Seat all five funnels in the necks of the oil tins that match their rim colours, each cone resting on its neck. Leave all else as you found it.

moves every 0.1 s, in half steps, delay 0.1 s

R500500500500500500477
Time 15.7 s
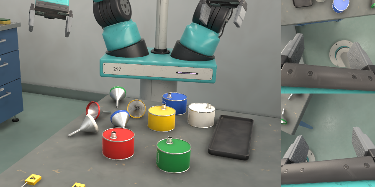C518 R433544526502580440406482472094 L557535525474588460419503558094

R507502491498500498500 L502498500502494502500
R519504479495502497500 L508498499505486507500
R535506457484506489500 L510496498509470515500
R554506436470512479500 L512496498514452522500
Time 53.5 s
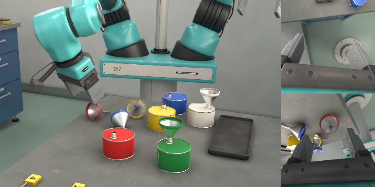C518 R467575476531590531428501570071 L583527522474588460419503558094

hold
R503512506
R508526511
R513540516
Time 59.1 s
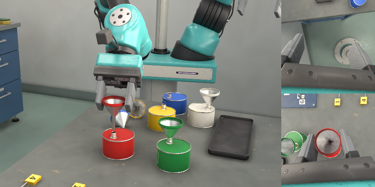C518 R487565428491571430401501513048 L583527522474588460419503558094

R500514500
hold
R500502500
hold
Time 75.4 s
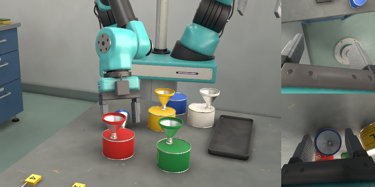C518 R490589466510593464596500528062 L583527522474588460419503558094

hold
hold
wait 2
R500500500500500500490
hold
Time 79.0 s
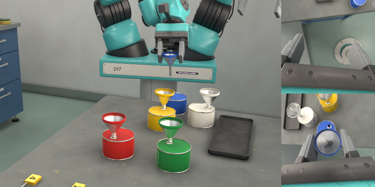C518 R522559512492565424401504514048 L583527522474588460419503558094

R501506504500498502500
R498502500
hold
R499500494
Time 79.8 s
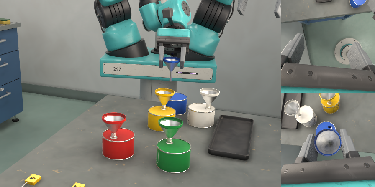C518 R523562507492564424401500511048 L583527522474588460419503558094

R493516448
R497514470500500500500
R498514488
R500514498
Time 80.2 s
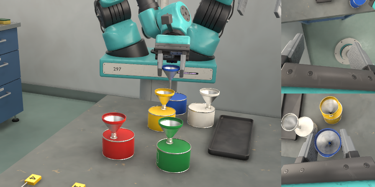C518 R521565496492565424401500511048 L583527522474588460419503558094

R500514500
R500512500
R500508500
hold
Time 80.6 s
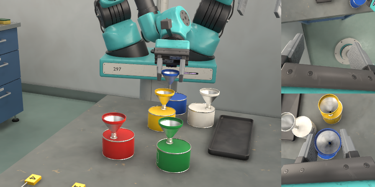C518 R521568495492565424401500511048 L583527522474588460419503558094

hold
hold
R500508500
R500518500
R500524500
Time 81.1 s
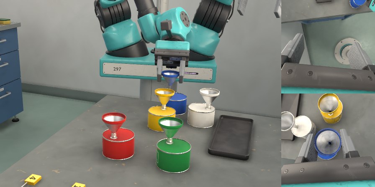C518 R521569495492565424401500511048 L583527522474588460419503558094

R500524500
R500522500
R500514500
R500506500
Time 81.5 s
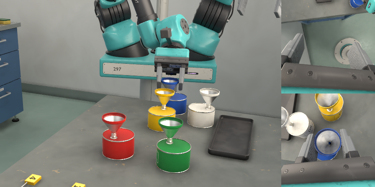C518 R521574495491565424401500511048 L583527522474588460419503558094

hold
hold
R500502500500500500523
hold
hold
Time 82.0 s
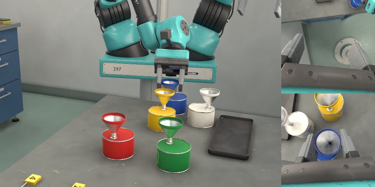C518 R521575495491564424401500511050 L583527522474588460419503558094

hold
hold
hold
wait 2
R501478508504500499500
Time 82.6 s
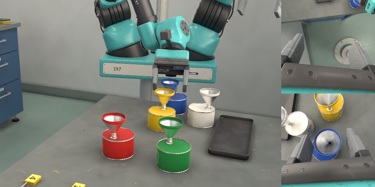C518 R521575495491564424401500511071 L583527522474588460419503558094

R503456518508500499500
R503440532520500499500
R503436542532502499523
R505438550536502496500
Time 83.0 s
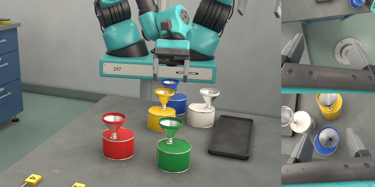C518 R522567499492570429401500511071 L583527522474588460419503558094

R504454548534500496500
R505464542528500497500
R505476532520500499500
R503486520512500500500
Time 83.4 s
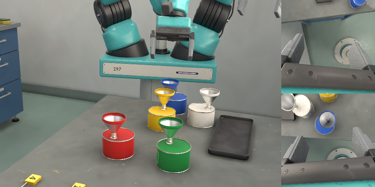C518 R523556509494585448401500511094 L583527522474588460419503558094

R501494508
hold
hold
hold
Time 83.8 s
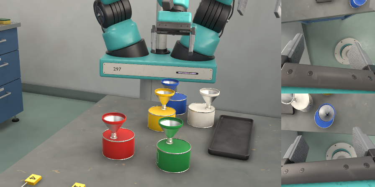C518 R523554512495588452401500511094 L583527522474588460419503558094

hold
hold
hold
hold
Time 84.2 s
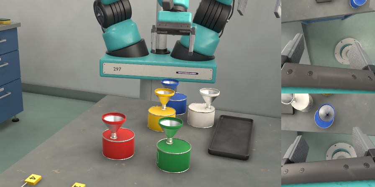C518 R523554512495588452401500511094 L583527522474588460419503558094

hold
hold
hold
hold
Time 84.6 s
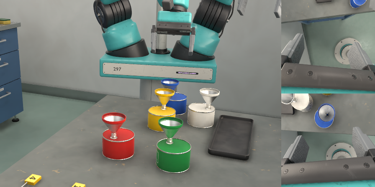C518 R523554512495588452401500511094 L583527522474588460419503558094

done
